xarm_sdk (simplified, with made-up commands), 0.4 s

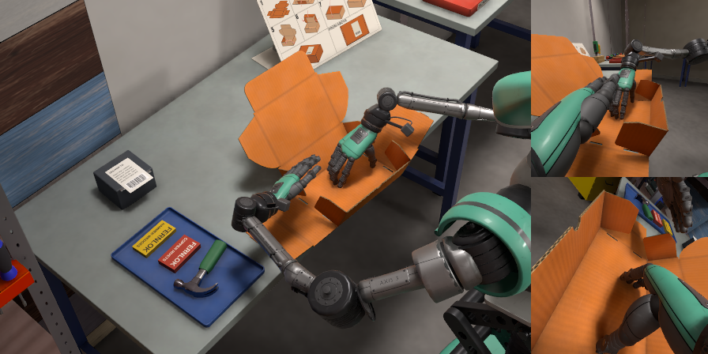R 567 -26 795, 2 2 -100, 15 99 3, 96, tips 17 -12 122, 21 106 124, 4 109 125, -12 106 122, -28 105 102. L 532 170 874, -37 -61 -70, -51 76 -40, 30, tips 55 -104 74, 27 -143 97, 4 -154 102, -18 -145 97, -40 -124 84. Base. Camera -291 1026 2140, 54 -46 -70, -70 -72 -6
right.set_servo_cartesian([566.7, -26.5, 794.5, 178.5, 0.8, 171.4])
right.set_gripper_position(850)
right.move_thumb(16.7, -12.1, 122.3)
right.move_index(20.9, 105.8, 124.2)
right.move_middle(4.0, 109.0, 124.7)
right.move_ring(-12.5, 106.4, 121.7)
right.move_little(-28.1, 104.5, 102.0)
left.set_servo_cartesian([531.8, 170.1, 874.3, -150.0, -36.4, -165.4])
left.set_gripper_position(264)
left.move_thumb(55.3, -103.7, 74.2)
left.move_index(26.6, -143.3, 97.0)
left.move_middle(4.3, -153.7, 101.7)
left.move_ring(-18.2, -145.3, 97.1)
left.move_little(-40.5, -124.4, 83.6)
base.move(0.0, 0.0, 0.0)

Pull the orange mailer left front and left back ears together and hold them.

right.set_servo_cartesian([565.2, -30.3, 779.2, 180.1, -0.1, 170.9])
right.set_gripper_position(792)
right.move_thumb(17.6, -8.2, 123.3)
right.move_index(20.9, 104.9, 124.3)
right.move_middle(3.9, 91.7, 127.8)
right.move_ring(-12.4, 106.6, 121.7)
right.move_little(-28.0, 104.3, 103.1)
left.set_servo_cartesian([593.5, 133.8, 863.2, -154.2, -32.1, -163.4])
left.set_gripper_position(268)
left.move_thumb(55.2, -103.8, 75.0)
left.move_index(26.7, -144.0, 96.2)
left.move_middle(4.6, -153.9, 101.4)
left.move_ring(-18.3, -145.5, 96.8)
left.move_little(-40.6, -124.6, 83.7)
base.move(0.1, 0.1, 0.0)
